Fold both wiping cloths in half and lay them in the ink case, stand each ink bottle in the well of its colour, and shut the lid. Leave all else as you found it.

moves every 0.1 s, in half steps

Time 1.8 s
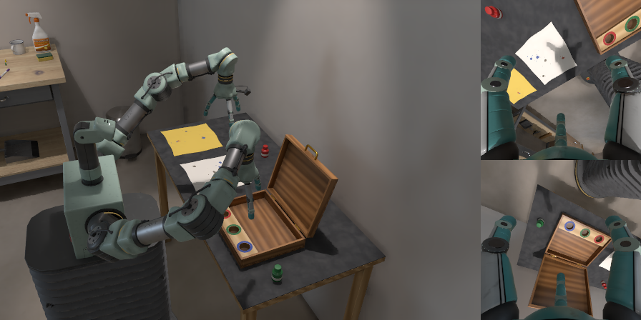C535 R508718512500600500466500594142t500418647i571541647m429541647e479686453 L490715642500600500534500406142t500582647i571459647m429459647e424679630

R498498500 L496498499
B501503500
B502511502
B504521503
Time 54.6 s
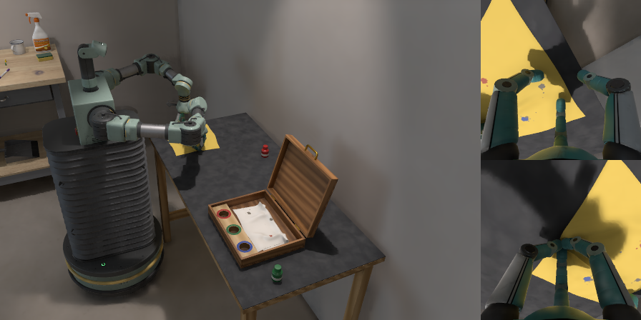C535 R455802714501600497461503592001t500495645i509504644m493506645e451739646 L431800770499600503462497592061t500538647i533480647m467481647e381731816

L498516502
L498514500
L498508500
hold
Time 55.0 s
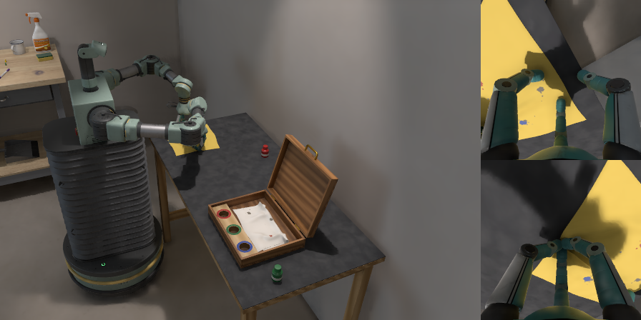C535 R455802714501600497461503592000t500495645i509504644m493506645e451739646 L431802770499600503462497592060t500538647i533481647m467481647e381732816

Li499500500
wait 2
Lt500491500i492504500m508504500
L498504498t500487500i489506500m511506500
L499504496t500487500
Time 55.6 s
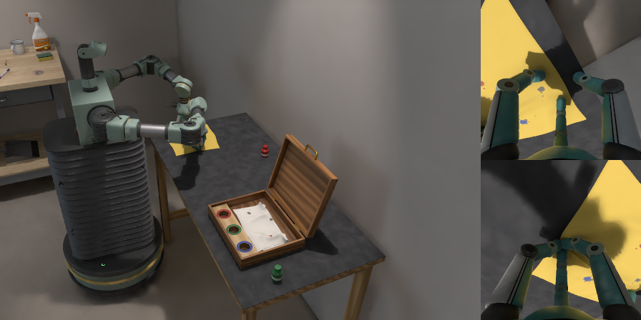C535 R455802714501600497461503592000t500495645i509504644m493506645e451739646 L432802770499600502462498593049t500528647i531483647m471484647e381733816

L501504496t500487499i501499499m512506499
L500504498t500494500i502498499m512506499
L502504498t500495500m505503500
L499504496t500499500i497500500m502501499
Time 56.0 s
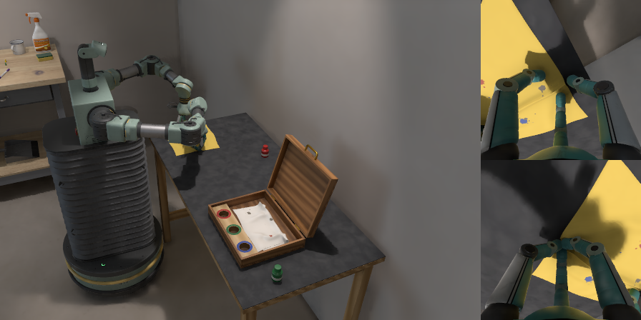C535 R455802714501600497461503592000t500495645i509504644m493506645e451739646 L432802769500600502462498592037t500519647i532482647m480488647e382733816

L497504493t500492496i486507496m511506494
Lt500498500i497501500m504502500
L499502496
L501500496i504497502m500500503
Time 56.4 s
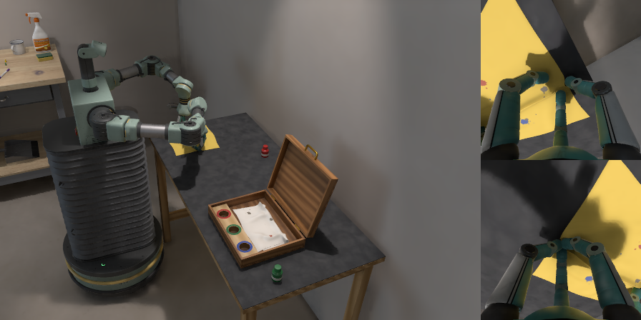C535 R455802714501600497461503592000t500495645i509504644m493506645e451739646 L432802769499600502462497592027t500517646i527486645m485491645e382733815

L501500494t500492497i489505497m509505496
Lt500479489i473514488m522513485
L499500494t500502500i499499501m498499501
L499498494t500509504i500499504
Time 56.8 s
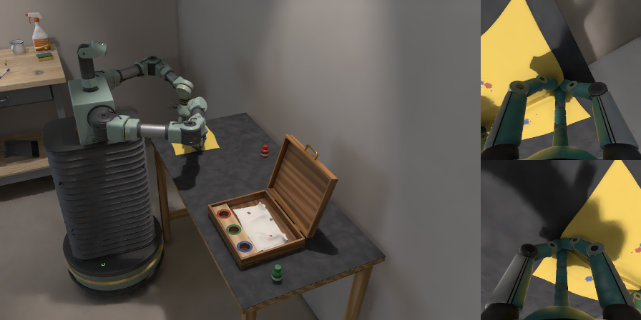C535 R455802714501600497461503592000t500495645i509504644m493506645e451739646 L433803768499600503462497592008t500510644i515491643m493495642e383733815

L499496494t500504503i505497504m495498504
Lt500489496i488507495m511507494
Lt500480490i480511488m521512486
Lt500488494i486508493m514508492
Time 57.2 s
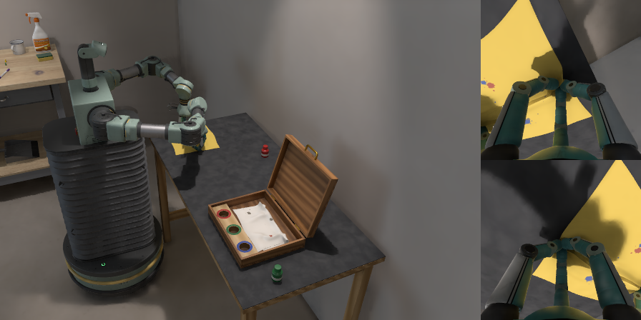C535 R455802714501600497461503592000t500495645i509504644m493506645e451739646 L433803767499600503462497592001t500507644i511494643m495497643e383733814

Lt500495498i495503498m506503497
Lt500498500i498501500m503502500
Lt500501503i496502501m504502499
Lt500490496i489506497m507504496
Li488507495
Li487507494
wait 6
R501488496 L497490504
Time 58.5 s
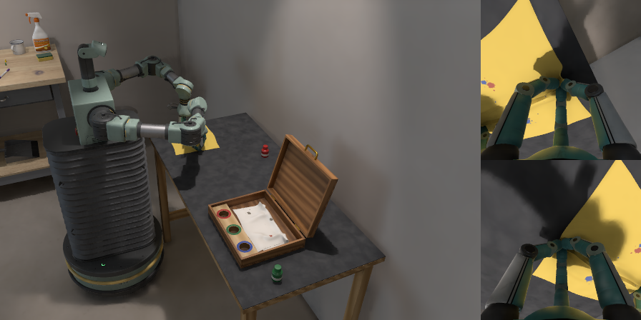C535 R455802714501600497461503592000t500495645i509504644m493506645e451739646 L433802767499600503462497592001t500507646i510494645m494497644e383733814

R501478492502500500500 L497480508498500500500
R504468487504500501500 L494468511496500497500
R503464484 L492464513
R502466486504500501500 L492466513
